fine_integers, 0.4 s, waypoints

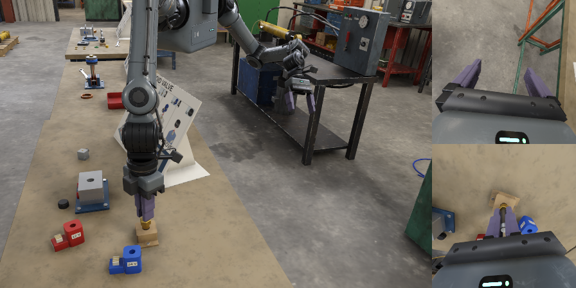R 274 -698 77, 0 0 -100, 95 -33 0, 12. L 487 79 129, 39 -57 -73, -68 -71 19, 94. Base. Camera 687 -1261 619, -34 82 -45, 91 41 5
27444,-69803,7725,-25564,-18237,32,1208,48731,7911,12873,24247,-8627,8268,9400,0,0,0

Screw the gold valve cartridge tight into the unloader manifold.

26294,-69351,12291,-25499,-18354,22,0,48723,7909,12908,24248,-8627,8267,9400,-6,-3,3
